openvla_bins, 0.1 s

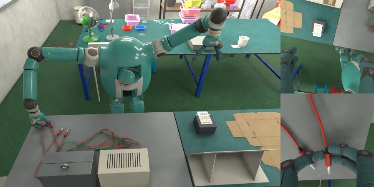R -667 227 1310, -3 70 71, -100 2 -6, 6, tips 0 -12 128, 12 8 130, -12 13 130. L 357 -180 1034, -2 76 65, -98 12 -17, 126, tips 0 75 145, 12 -74 147, -12 -74 147. Base. Camera 1052, 2 -76 -65

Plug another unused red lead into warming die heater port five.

128 125 125 128 128 128 1 128 128 128 128 128 128 128 128 128 128 128 128 128 128 128 255 128 128 128 128 128 128 128 128 128 128 128 128
